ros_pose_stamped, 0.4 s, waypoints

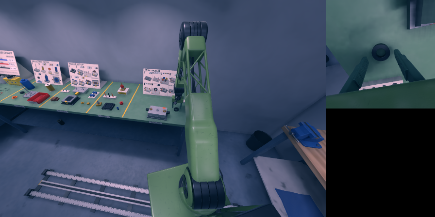R 771 -152 38, -1 0 -100, 38 93 0, 70. Base. Camera 19 176 858, 67 -16 -72, -23 -97 0
pose: {position: {x: 0.7706, y: -0.1517, z: 0.0378}, orientation: {x: -0.191, y: -0.982, z: -0.001, w: 0.003}}
gripper: {position: 0.0697}
base: {forward: 0.0000, left: 0.0000, turn_left: 0.000}

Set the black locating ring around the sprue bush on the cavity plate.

pose: {position: {x: 0.7714, y: -0.1517, z: 0.0107}, orientation: {x: -0.192, y: -0.981, z: 0.000, w: 0.001}}
base: {forward: 0.0001, left: 0.0000, turn_left: 0.000}
